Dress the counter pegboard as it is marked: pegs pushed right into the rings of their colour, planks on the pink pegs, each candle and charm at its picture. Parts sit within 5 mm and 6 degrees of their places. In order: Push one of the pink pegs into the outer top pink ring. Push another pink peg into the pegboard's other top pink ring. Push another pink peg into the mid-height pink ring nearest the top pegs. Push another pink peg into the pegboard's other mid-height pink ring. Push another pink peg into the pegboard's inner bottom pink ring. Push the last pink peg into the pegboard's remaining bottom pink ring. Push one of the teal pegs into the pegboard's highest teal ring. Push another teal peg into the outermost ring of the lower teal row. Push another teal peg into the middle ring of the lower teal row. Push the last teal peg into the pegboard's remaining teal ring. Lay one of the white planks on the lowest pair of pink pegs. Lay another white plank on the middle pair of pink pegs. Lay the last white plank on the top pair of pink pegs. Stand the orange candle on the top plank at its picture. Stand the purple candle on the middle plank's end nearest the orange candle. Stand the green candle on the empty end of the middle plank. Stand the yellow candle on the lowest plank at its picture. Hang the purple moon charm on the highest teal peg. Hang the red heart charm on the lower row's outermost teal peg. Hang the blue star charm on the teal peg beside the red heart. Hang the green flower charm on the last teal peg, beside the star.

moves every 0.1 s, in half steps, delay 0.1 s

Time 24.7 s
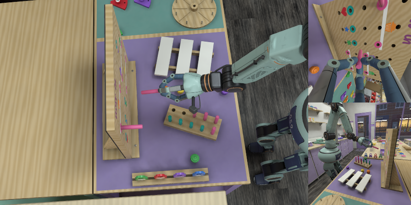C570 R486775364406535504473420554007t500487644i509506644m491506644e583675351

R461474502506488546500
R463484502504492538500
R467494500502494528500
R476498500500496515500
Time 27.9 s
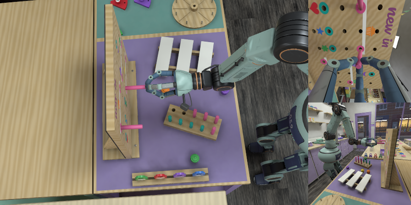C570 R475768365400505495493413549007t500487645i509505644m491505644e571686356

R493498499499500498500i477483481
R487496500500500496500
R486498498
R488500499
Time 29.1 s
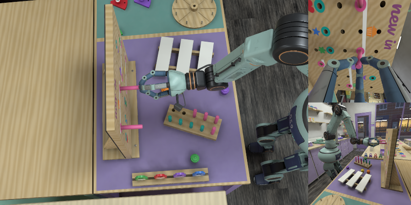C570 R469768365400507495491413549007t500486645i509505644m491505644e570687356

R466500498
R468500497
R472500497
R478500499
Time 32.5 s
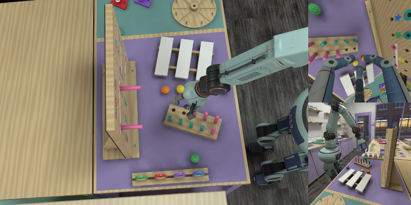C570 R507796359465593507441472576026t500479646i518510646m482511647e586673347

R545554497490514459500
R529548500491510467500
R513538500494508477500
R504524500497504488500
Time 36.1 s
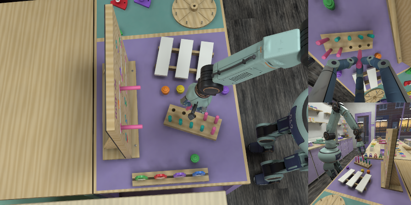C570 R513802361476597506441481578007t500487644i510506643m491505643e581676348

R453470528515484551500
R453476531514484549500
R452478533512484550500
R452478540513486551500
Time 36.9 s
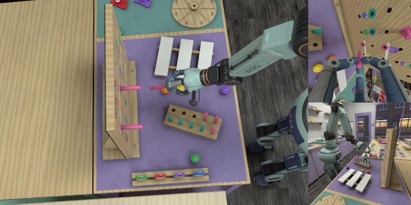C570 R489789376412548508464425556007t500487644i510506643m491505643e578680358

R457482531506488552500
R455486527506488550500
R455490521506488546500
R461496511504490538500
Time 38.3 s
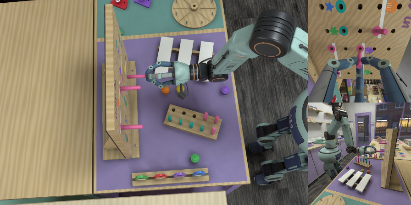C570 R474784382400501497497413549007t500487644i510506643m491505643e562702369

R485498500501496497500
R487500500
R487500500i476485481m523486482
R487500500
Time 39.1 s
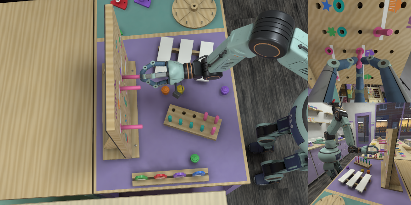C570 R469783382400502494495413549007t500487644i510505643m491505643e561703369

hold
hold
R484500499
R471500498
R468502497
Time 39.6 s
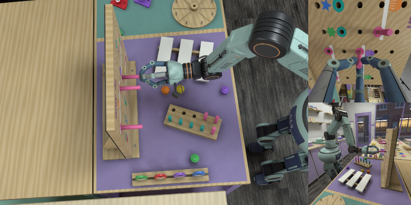C570 R467783382400503494495413549007t500487644i510505643m492505643e561703369

R470502496
R477502497
R481500498
hold
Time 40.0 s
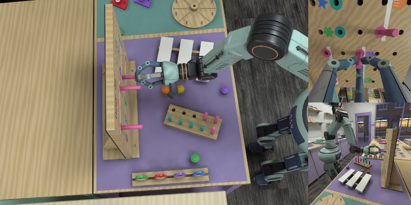C570 R464783382400503494495413549007t500487644i510505643m492505643e560704369

Rt501520487m522486483
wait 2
R495500498
R499500498t500516491i481489486m517489488
Rt500505497i493496496m506496496
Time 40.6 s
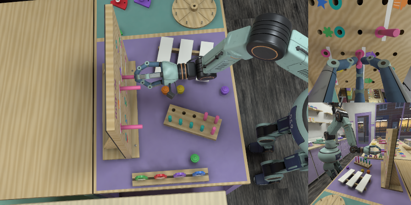C570 R464783382400503494495413549007t500487644i510505643m491505643e560704368

Rt500499500i501500500m499500500
Rt500497500i502501500m498501500
hold
hold
hold
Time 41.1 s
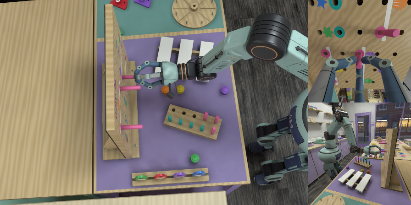C570 R464783382400502494495413549013t500484644i512507644m489506644e560704368

Rt500502500
hold
Rt500501500
hold
R504500500m501500499
R525500502
R549500502499500498500t500501500m502499499
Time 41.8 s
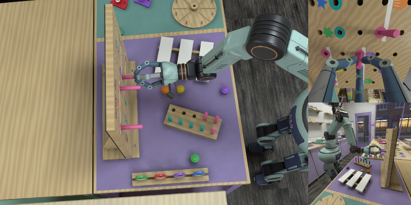C570 R464783382400502494495413549013t500484644i513507644m488507644e560704368

R563502497497506484500
R566504494496512467500t500500501i501501500m498501501
R565508483495514456500t500497502i503502502m495503503
R563514473494514450500t500495502i504503503m493503503
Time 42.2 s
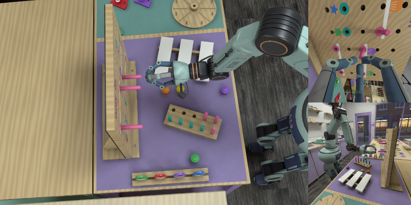C570 R476784381401514498487415551011t500485644i513507644m490506643e566695367

R561518465494514448500i504503502m494503502
R564520462494514448500i503502501m496502501
R565522459492514449500t500498501
R567522458491514447500i501501501
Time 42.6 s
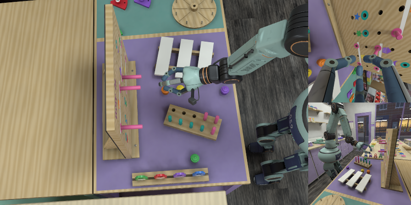C570 R492790373416554507460429558024t500480646i517510646m483510646e581677354

R567520458489514448500t500499500
R567520458490516450500
R567522460488516450500
R567526460487514449500
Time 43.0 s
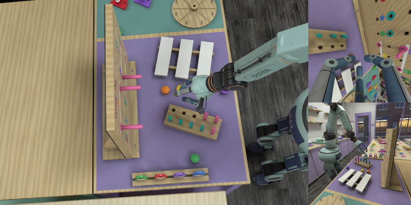C570 R506795366439578510446449567025t500479647i518511647m482510646e588672349

R564528466487516449500
R560532468487516449500
R548534476487514453500
R537538481489514457500
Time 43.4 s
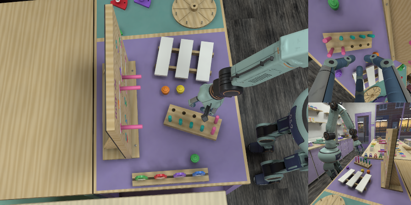C570 R524802357477597505441482579025t500479646i518511647m482510646e587672346

R522538490491512467500
R511534495494508477500
R504522498496504486500
R500512500
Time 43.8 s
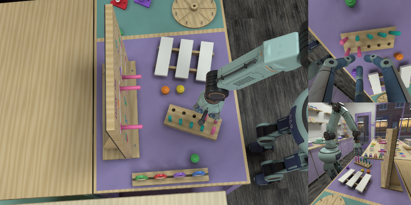C570 R528809354498600501445499583025t500479646i518511647m482510646e580677347

hold
hold
R500500500
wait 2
R498516501
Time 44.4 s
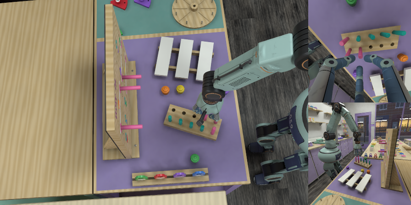C570 R528811354501600500445501584025t500479646i518511647m482510646e578678347

R496532502501500502500
R496542502
R500542500t500503501i498498500m502499501
R500532500t500505498i492495497m506497498
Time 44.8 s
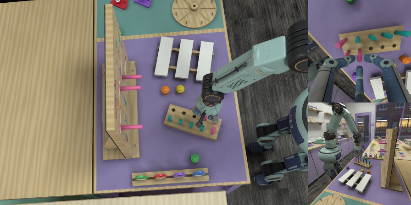C570 R528817355500600500445500584025t500479646i518511647m482510646e575681348

R500520500t500502500i498498500m502499500
Rt500507497i491495496m508495496
Rt500499501i502501501m499501501
Rt500503501i497499501m502499501
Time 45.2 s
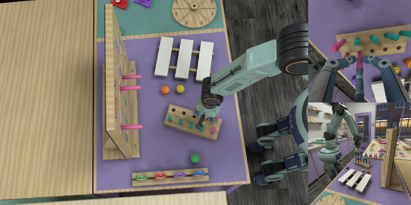C570 R528822355500600500445500584016t500483646i513507646m486508645e571684348

R500500500t500501500i498499500m502499500
Rt500513494i483491490m516491491
Rt500522487i473484479m527484480
Rt500523486i472484477m528484478
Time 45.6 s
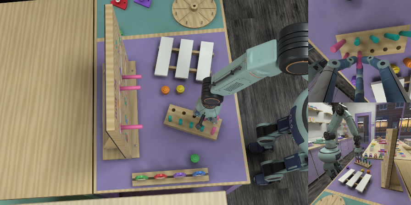C570 R528822355500600500445500584009t500487645i510506645m489507645e571684348

Rt500523486
hold
Rm526484479
Rt500522487i473485479
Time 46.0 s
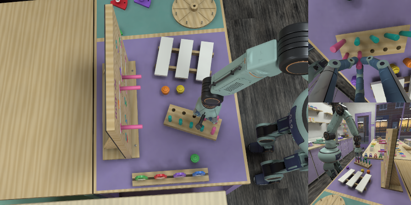C570 R528822355500600500445500584007t500488645i509505645m490507644e571684348

R500498500
R500484500
R500468500
R500450500t500521487i474485480m525483480
R498438501501500502500
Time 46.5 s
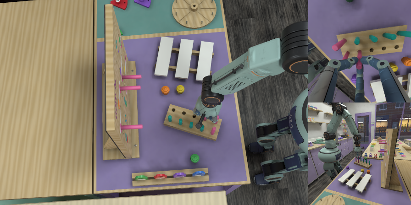C570 R528818355500600500445500584007t500488645i509505645m490507644e574682348

R493440510505496515500
R487446519510490531500i474486480m524484480
R474452539515488542500
R461458558516488548500
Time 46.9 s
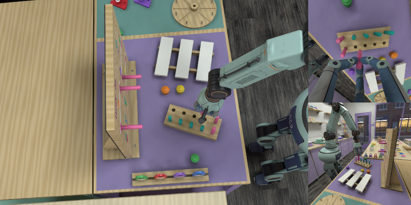C570 R526805357488599504443490582007t500488645i509505645m490507644e585674347

R450464574516490550500
R445470587516490550500
R444474594515490551500
R442474604515492552500
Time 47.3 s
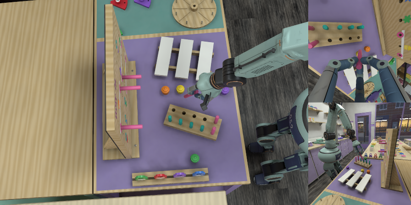C570 R515797372453587513446460574007t500488645i509505645m490507644e590670350

R443476606514492553500i474486481m524483481
R443478606514490553500
R441480602512488554500
R440482594509488553500
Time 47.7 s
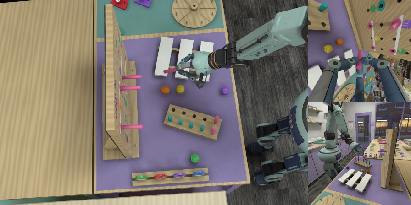C570 R502791394423561516461435565007t500488645i509505645m490507645e585676363

R438484581508486551500
R434484572510482550500t500520488i475487481m523483481
R428490555511480548500
R429496537511480543500
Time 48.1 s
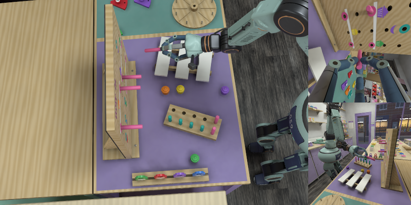C570 R488785412404527509482419557007t500488645i509505645m490506645e576691380

R440500519509484533500
R453502508506488523500
R470502501504492514500
R485502500
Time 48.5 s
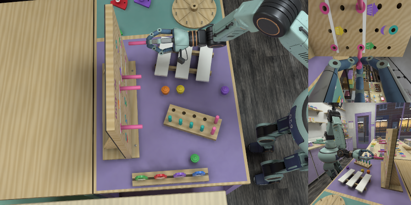C570 R474784417400502498497413550007t500488645i509505645m490506645e568707389

hold
Ri476487482m523484482
hold
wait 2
R493498499501500497500
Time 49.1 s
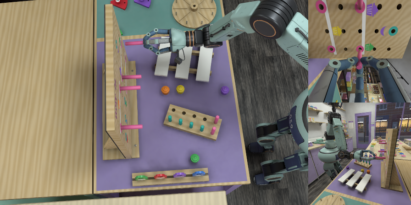C570 R472784417400500496498413549007t500488645i509505645m490506645e567709389

R487496500500500496500
R486498498
R486500498
R487500500
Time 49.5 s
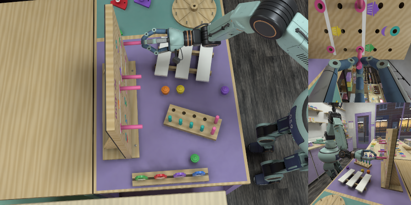C570 R470783417400502496496413549007t500488645i509505645m490506645e567709388

R487500500
R487500500
R488500499
R491500500
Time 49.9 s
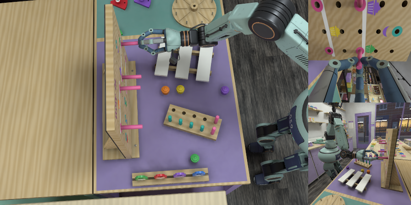C570 R467783417400502496496413549007t500488645i509505645m490506645e566710388

hold
hold
hold
R484500499
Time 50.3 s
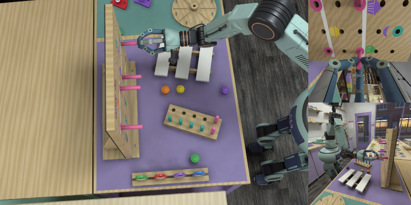C570 R467783417400502496496413549007t500488645i509505645m490506645e566710388

R472500497
R471502498
R475500498
R481500498
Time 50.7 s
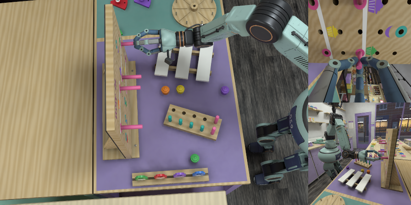C570 R463783417400502496496413549007t500488645i509505645m490506645e564712387

R487500500
Rm523483482
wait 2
R495502498
R499502498t500516491i481490487m518486487
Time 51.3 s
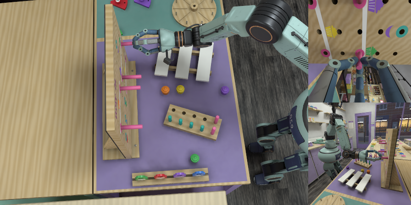C570 R462783417400502496496413549007t500488645i509505645m490506644e564712387

Rt500506497i493496496m507495496
R497500499t500499500i501500500m499500500
Rt500497500i502501500m498501500
R497500499t500495500i504502500m496502500
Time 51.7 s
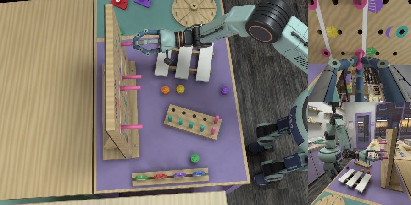C570 R463783417400502496496413549010t500486645i510506645m488507645e564712387

Rt500494500i507504500m494503500
Rt500494501i507504501m493504501
Rm496502501
Rm498501501
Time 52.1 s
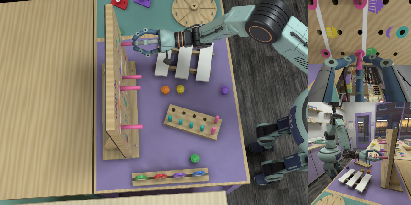C570 R462783416400502496496413549024t500480646i517510645m482510645e564712387

Ri501501501m500500501
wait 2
R525500502
R554500502501502497500i499499500m501499500
R578498497499508483500
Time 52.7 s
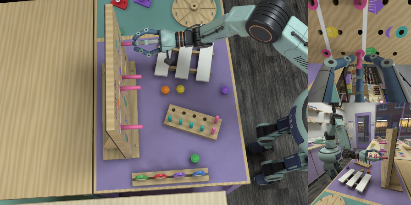C570 R466784417400503497496413549027t500479646i518511647m482511647e566709387

R591502487497516469500
R594506465500520458500
R592514442502520451500i501500500
R586518425503516448500m499500500
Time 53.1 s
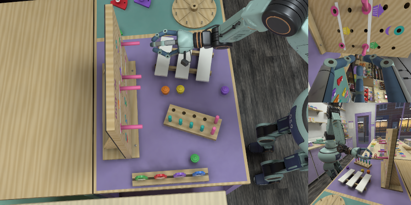C570 R486785412404527509481416551025t500478646i518510647m482510647e576689378

R582520416503510446500
R579520409505504445500
R576522403503500446500
R575522399503498448500
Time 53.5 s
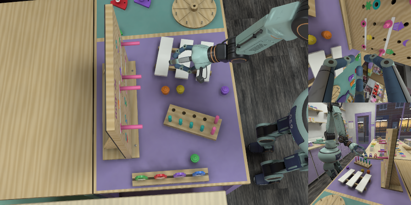C570 R502790396419557516457425551026t500478646i518510647m482510647e584677365

R573522400501496449500
R573522400498492448500
R574524402495490447500
R573528405493490446500
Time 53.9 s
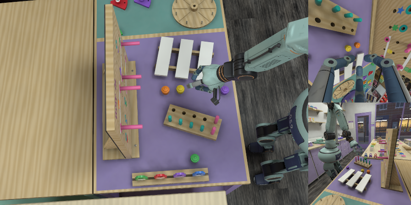C570 R521796372449585513428450548027t500478646i519510647m481510647e595668349

R569534411493490446500
R561542421489492448500
R548544438488494450500
R529540462489498461500
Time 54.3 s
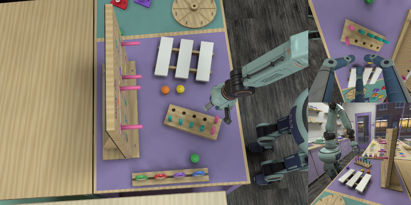C570 R535803356479598506414479546027t500478646i519510647m481510647e593669346

R514534483492500473500
R504524494496500486500
R499512498
hold
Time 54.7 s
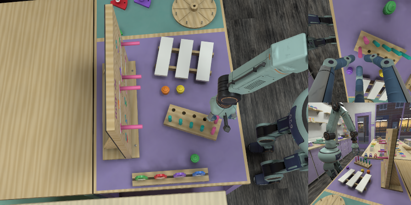C570 R539811351500600500411500546027t500478646i519510647m481510647e584674345

hold
hold
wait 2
R500516500499500498500
R498534501
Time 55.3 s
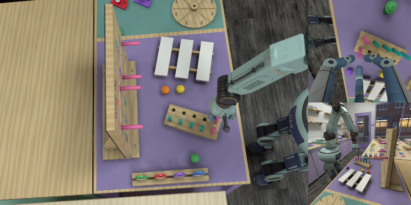C570 R539811351500600500411500545027t500478646i519510647m481510647e584674345

R496542502
R498544501t500504500i497499500m503499500
R500534500t500506498i492496497m508496497
R499520498t500503500i497499500m503499500
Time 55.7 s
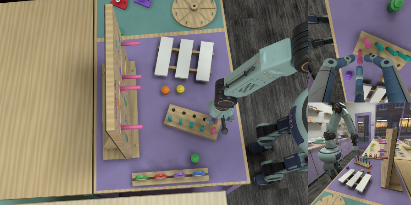C570 R539819351501600500411501545026t500479646i518510647m482510647e577679346

R499508498t500507497i491495495m510495495
Rt500498501i502501501m498501501
Rt500499501
Rt500500501i499500500m501499500
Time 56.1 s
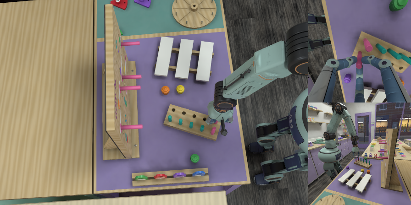C570 R539822351501600500411501545014t500484645i513507645m488507645e575681346

Rt500512495i485492492m515491492
Rt500522488i474485482m526485482
Rt500499500i502501501m498501501
Rt500508496i492495495m509495495
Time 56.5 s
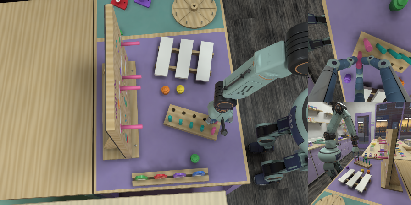C570 R539822351501600500411501545008t500487645i510506644m490505644e575681346

Rt500517490i481489486m520489486
Rt500523486i474485479m527485479
Ri475485481
Rm525485480
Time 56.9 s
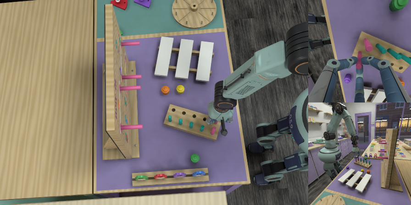C570 R539822351501600500411501545007t500487645i509506643m491505644e575681346

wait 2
R500484500
R500466500
R501450502
R501440502501500502500
